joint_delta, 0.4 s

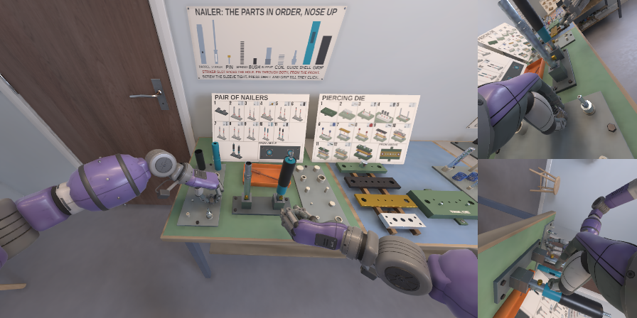R joints 86 70 -99 127 -108 -8 86, 434 -89 885, 86 37 -34, -40 92 0, 12, tips 15 28 124, 15 66 125, 6 43 74, -10 40 66. L joints 69 56 -57 102 86 -51 -36, 481 166 810, 2 -5 -100, -39 92 -5, 15, tips 15 -30 124, 24 -60 125, 6 -60 125, -10 -40 64. Torso joints 408. Base. Head 10 42. Camera 177 14 1295, 73 13 -67, 17 -99 0

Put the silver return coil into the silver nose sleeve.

R500500500500500500500499t500500500i500500500m500500500r500500500 L505504504508502493508485t501491498i499504499m500504498r500500496 B500500500
